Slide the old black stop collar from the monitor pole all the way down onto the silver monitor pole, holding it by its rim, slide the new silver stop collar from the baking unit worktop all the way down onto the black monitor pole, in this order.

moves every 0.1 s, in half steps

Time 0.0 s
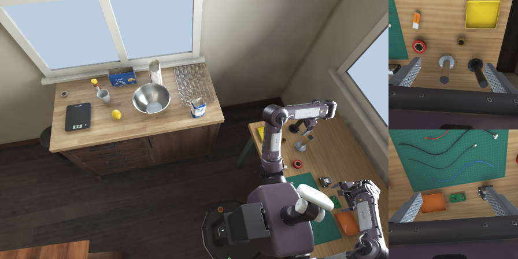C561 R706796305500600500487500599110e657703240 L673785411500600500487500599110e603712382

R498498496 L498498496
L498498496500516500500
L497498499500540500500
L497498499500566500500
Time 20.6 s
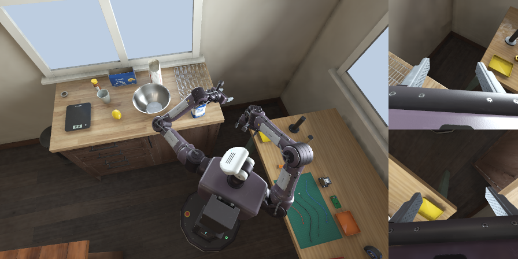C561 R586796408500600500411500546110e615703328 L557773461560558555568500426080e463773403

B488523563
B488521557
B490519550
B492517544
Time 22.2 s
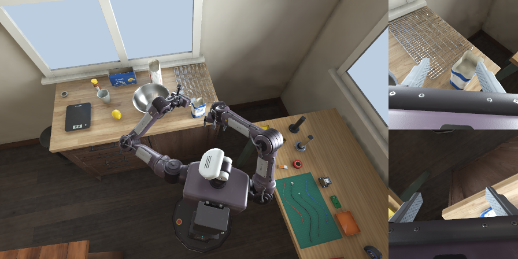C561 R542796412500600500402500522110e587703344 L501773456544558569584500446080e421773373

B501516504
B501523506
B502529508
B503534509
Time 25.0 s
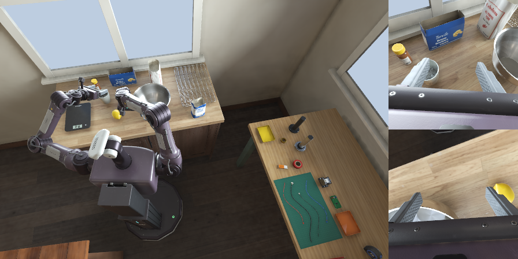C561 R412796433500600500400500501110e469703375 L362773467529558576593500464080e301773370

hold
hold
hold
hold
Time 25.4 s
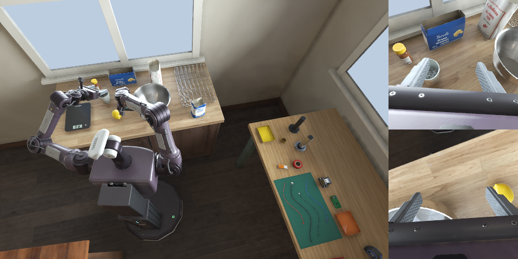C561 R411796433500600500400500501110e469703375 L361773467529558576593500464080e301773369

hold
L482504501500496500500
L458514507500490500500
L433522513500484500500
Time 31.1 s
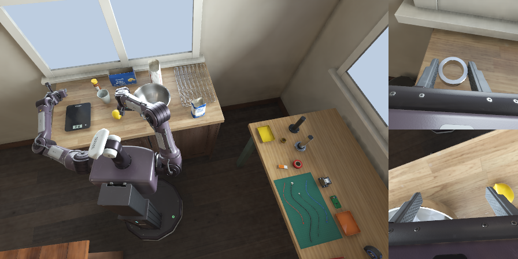C561 R411796433500600500400500501110e469703375 L268816497475557578595500530049e301782368

L530402468500502500500
L549414466500508500500
L570426466500514500500
L586442469500520500500
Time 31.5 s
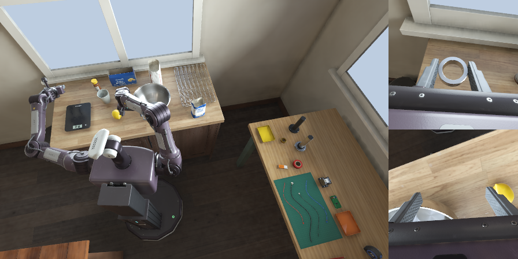C561 R411796433500600500400500501110e469703375 L278798490479557579597501525049e298776361

L598456472500522500500
L604466472500522498500
L606468472500524498500
L606470472500524500500
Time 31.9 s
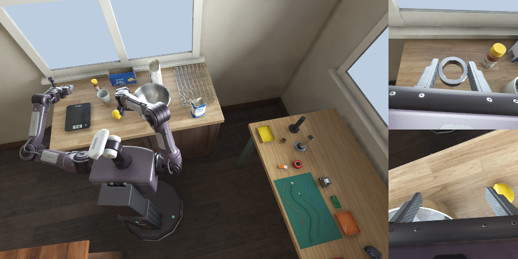C561 R411796433500600500400500501110e469703375 L300789483493557582600500509049e296772356

L606472472500522500500
L606470472500522500500
L606470472500524500500
L606470472500524498500e501500512
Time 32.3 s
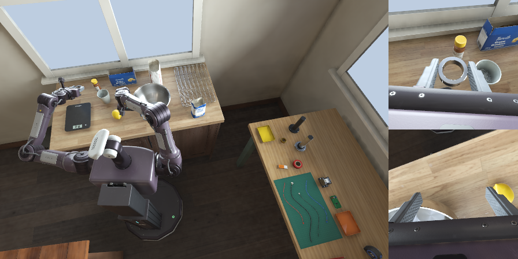C561 R411796433500600500400500501110e469703375 L323784477506557582600501492049e296771355

L606470472500522498500e504500520
L606470472500522500500
L604472472500522500500
L598472472500520500500
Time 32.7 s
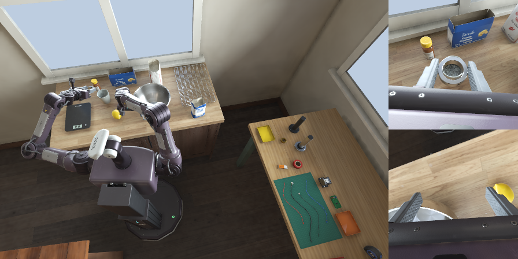C561 R411796433500600500400500501110e469703375 L345778471520557579597500475049e298772361

L590474475500518500500
L569480481500514500500
L545486484500510500500
L523492490500506500500
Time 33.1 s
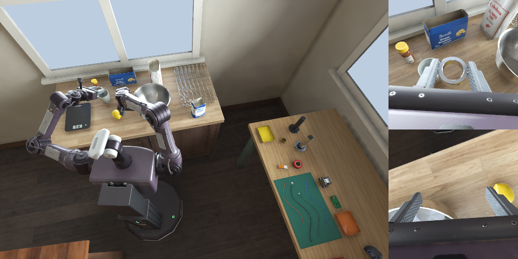C561 R411796433500600500400500501110e469703375 L360774467528558577594500465049e300773368

hold
hold
hold
hold
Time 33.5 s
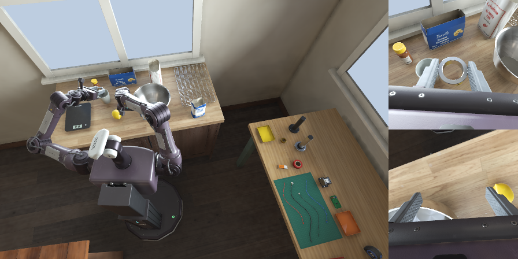C561 R411796433500600500400500501110e469703375 L361773467529558576593500464049e300773368

B501497497
B502491492
B503483485
B504477479
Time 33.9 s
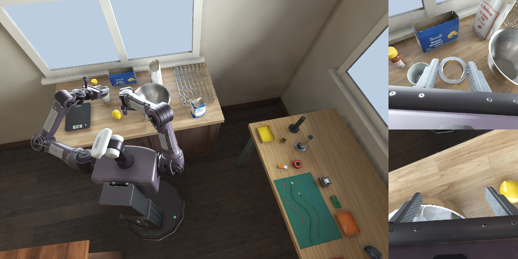C561 R419796434500600500400500505110e474703375 L370774470532557575592500461049e305773372

B505471473
B506465468
B507459463
B508454459
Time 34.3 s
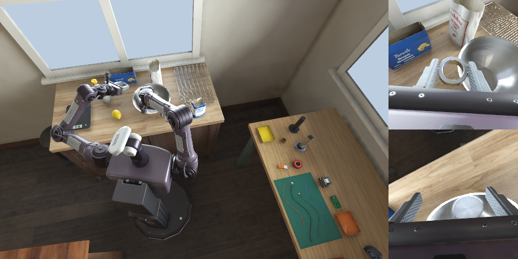C561 R448796436500600500401500515110e494703372 L403774477540558572588500452049e326773386

B509449454
B509445450
B509441446
B509437443
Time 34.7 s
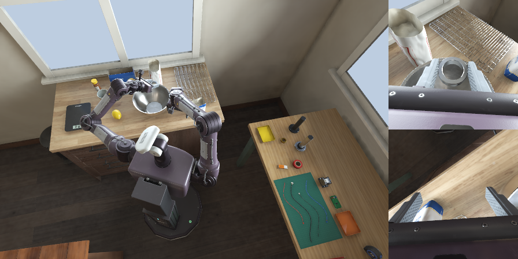C561 R491796434500600500405500530110e525703364 L453774482550558564579500438049e361773403

B510434440
B510432439
B510431437
B510430436
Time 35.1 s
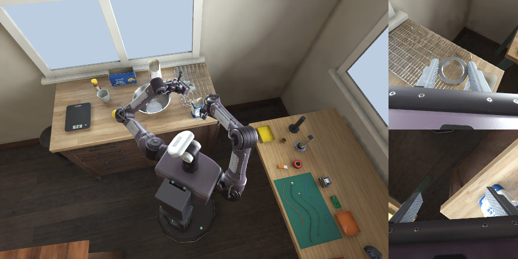C561 R542796423500600500412500548110e561703347 L514774476562558554565500424049e407773417

B510430436
B510430437
B510431438
B510433439
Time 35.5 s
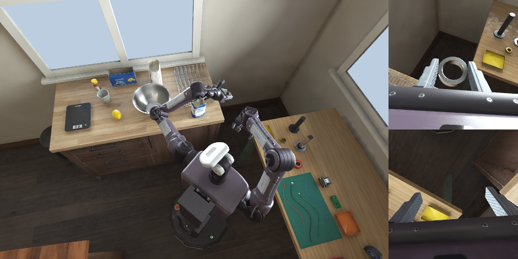C561 R590796401500600500423500564110e594703323 L573773459571558541550500413049e457773421

B510435441
B509438443
B509442447
B509446450
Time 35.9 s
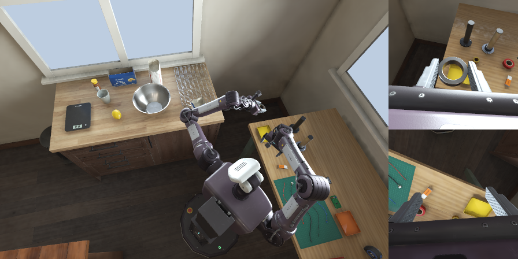C561 R628796374500600500436500576110e620703296 L621773434577558528534500406049e502773417

B508450454
B507455459
B507460464
B506466469
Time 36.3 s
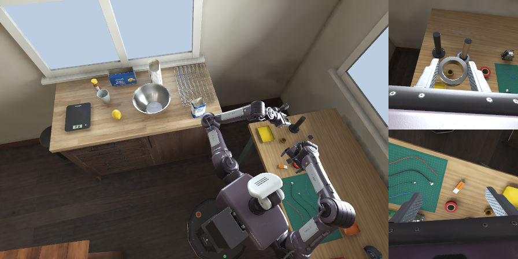C561 R653796351500600500445500584110e635703274 L653773412580558518522500403049e534773409

B505472475
B504478481
B503485486
B502492492
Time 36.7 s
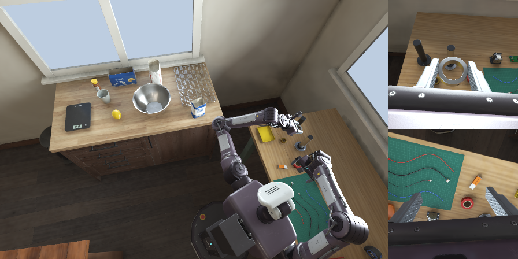C561 R663796340500600500450500587110e642703262 L666773401580558514517500401049e549773403

hold
hold
hold
hold
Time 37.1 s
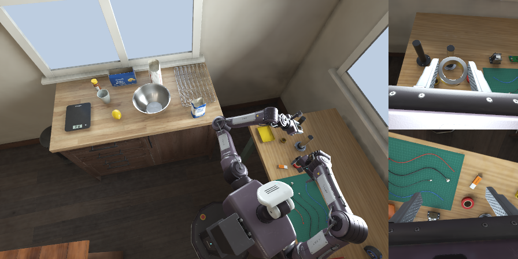C561 R662796341500600500450500587110e642703262 L666774401581557514517500401049e550773403

hold
hold
hold
hold
